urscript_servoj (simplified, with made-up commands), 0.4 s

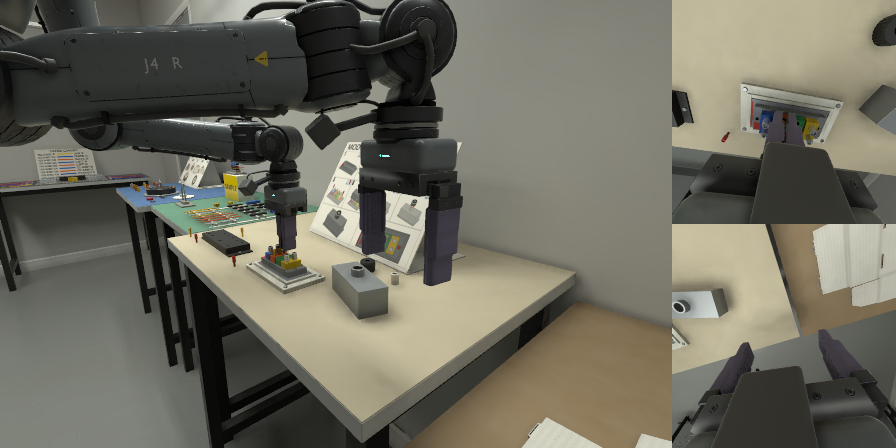R joints -21 -8 24 123 6 -101 -23, 269 -369 155, 0 0 -100, -14 -99 0, 94. L joints 0 1 -34 89 -27 -88 61, 338 11 63, 0 0 -100, 0 -100 0, 6. Torso joints 671. Base. Camera 2 -600 280, 59 77 -25, 79 -61 -2
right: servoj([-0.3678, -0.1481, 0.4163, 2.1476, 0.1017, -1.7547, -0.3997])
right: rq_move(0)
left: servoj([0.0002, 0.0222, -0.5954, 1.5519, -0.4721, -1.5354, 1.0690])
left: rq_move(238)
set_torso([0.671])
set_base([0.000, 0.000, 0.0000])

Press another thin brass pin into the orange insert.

right: servoj([-0.3680, -0.1481, 0.4173, 2.1495, 0.1016, -1.7567, -0.4006])
left: servoj([0.0195, 0.0355, -0.6093, 1.5165, -0.5429, -1.5001, 1.1535])
left: rq_move(254)
